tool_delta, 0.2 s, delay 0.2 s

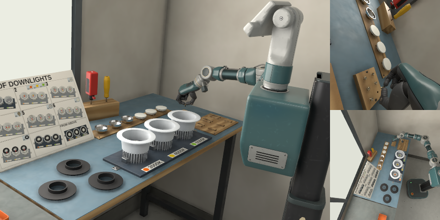R 159 611 1851, 4 95 32, -99 0 12, 0, tips 18 36 107, 19 55 108, 6 44 69, -10 41 62, -21 40 56. Base. Camera 664, 3 33 94, 100 -9 0

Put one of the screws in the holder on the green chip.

R582494441504502513500t500503499i501498499m500500501r500500500l501499500 B500500500
